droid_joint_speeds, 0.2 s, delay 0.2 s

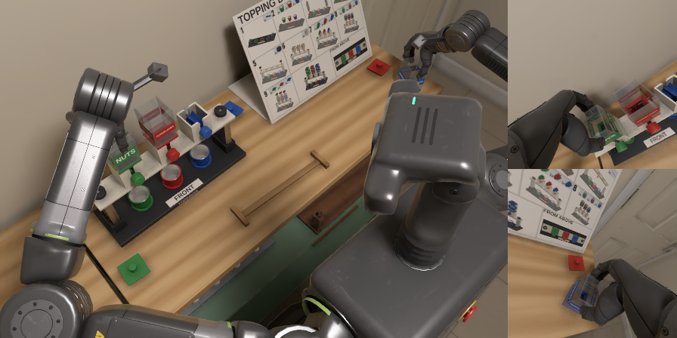R joints 123 103 -109 106 67 -67 33, 392 -584 82, 0 0 -100, 89 -45 0, 49, tips 15 14 124, 23 78 125, 7 78 125, -9 41 58, -21 41 53. L joints 113 44 -79 95 76 -89 51, 555 208 262, -1 0 -100, -100 -3 1, 49, tips 15 -13 124, 24 -77 126, 6 -77 126, -10 -43 56, -22 -42 51. Torso joints 229. Base. Camera -15 331 905, 43 -36 -83, -65 -76 -1

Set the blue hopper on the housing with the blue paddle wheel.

[0.00, 0.00, -0.01, 0.00, 0.00, 0.01, 0.01, 0.64, 0.000, 0.000, 0.000, 0.000, 0.000, 0.000, 0.000, 0.000, 0.000, 0.000, 0.000, 0.000, 0.000, 0.000, 0.000, 0.00, 0.00, 0.00, 0.00, 0.00, 0.00, 0.00, 0.65, 0.000, 0.000, 0.000, 0.000, 0.000, 0.000, 0.000, 0.000, 0.000, 0.000, 0.000, 0.000, 0.000, 0.000, 0.000, 0.000, 0.000, 0.000, 0.00]
